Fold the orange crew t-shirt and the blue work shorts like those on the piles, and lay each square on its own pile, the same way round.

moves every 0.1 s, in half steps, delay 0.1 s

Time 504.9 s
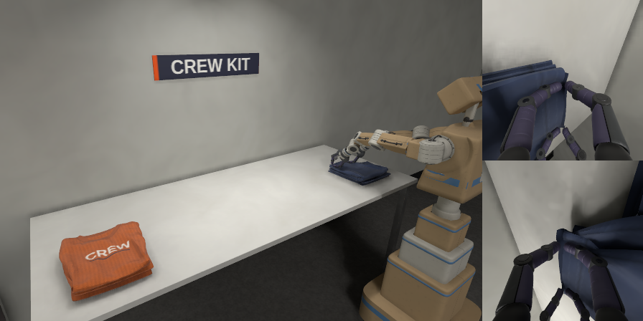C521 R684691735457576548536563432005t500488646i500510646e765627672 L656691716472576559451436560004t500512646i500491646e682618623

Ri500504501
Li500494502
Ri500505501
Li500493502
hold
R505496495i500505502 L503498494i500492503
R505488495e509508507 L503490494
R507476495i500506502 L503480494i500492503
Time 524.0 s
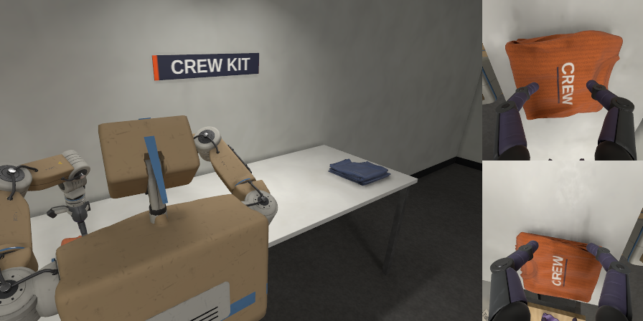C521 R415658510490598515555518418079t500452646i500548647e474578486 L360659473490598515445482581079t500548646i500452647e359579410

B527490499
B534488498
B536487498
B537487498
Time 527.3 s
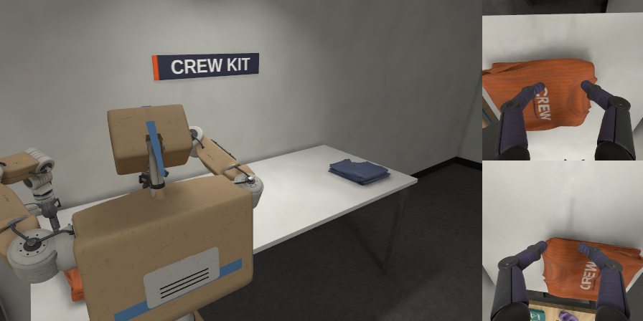C521 R398663538488599505554511417049t500467646i500532646e457585511 L329664483502599511445492583059t500538646i500463647e331582422

R489536495492500503500 L467534470495502489500
R491544495492500503500 L475540477495502489500
R495552495494500503500 L486546486497500492500
R500554498 L497548494
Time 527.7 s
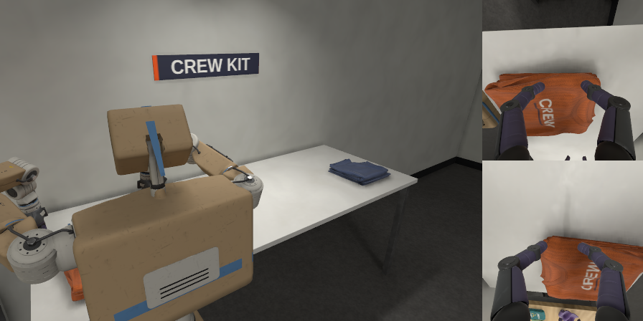C521 R395671537486599498554506416050t500467646i500533646e454592510 L322671477510599508445499584059t500538646i500463647e327587419

R502554496 L502550496
R504554496500500500500 L502548496
R502552496 L502546498
R504546496 L502538498
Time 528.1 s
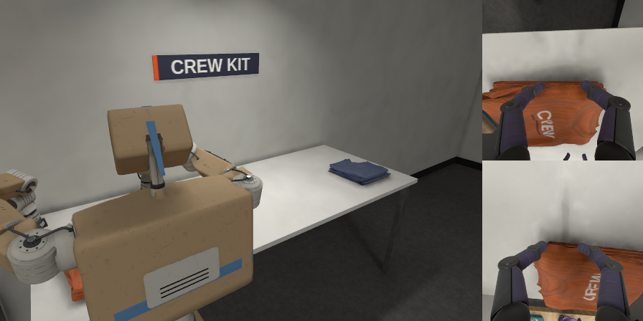C521 R394683537486599497554505416050t500466646i500533646e452600511 L321682476512599507445500583059t500538646i500463647e326593420

R504536496 L502530498
R506524499 L504520498
R504512496 L504510498
hold
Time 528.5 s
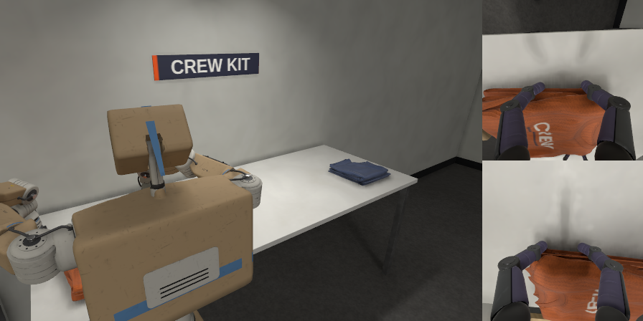C521 R394691537486599497554505416050t500466646i500533646e451605510 L321689476512599507445500583059t500538646i500463647e326598421

R506498497
hold
hold
hold
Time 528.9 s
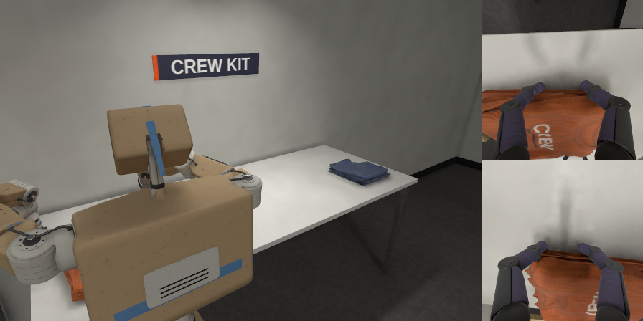C521 R394692537486599497554505416050t500466646i500533646e451606510 L321690476512599508445500583059t500538646i500463647e325598421

R506496497
R508496497 L504496500
hold
hold
hold
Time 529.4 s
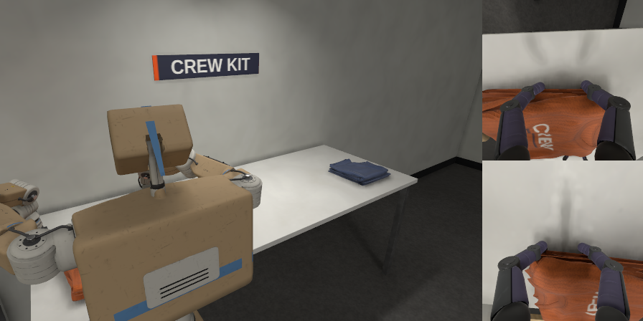C521 R394691537486599497554505416050t500466646i500533646e452606511 L321690477512599508445500583059t500538646i500463647e326598421

hold
Re500494498
hold
R506496499e500486500
R504498496e498490498 L504496498
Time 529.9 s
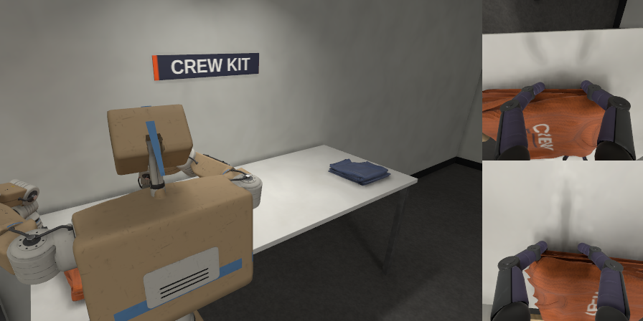C521 R394691537486599497554505416050t500466646i500533646e452604511 L321690477512599508445500583059t500538646i500463647e326598421

R501496494e495494493 L508496501
R495498491e491504491 L512498503
R493498491e489510489 L514498504e506498515
R491498489 L516498504
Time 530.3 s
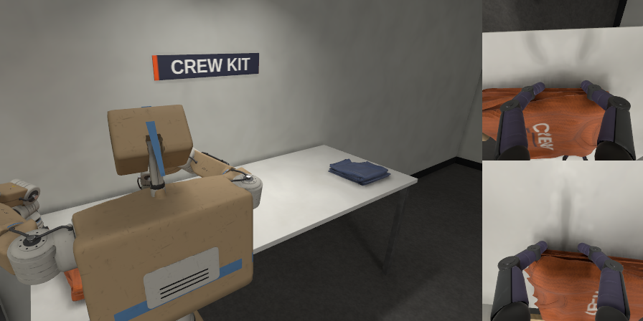C521 R393692536486599497554505416050t500466646i500533646e452602511 L322690477512599508445500583059t500538646i500463647e326598421

R491496489500500502500 L515496506
R491500487 L517500506500502500500
R491498489 L515496508
R491498489 L515496508
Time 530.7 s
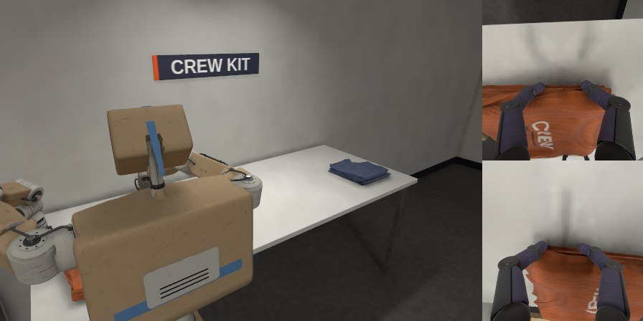C521 R391692534485599497554505416050t500466646i500533646e450603509 L324690478512599508445500584059t500538646i500463647e327597423

R491496489 L515496506
R489496487 L517498506
R489496487 L519496506
R491494489 L519496508
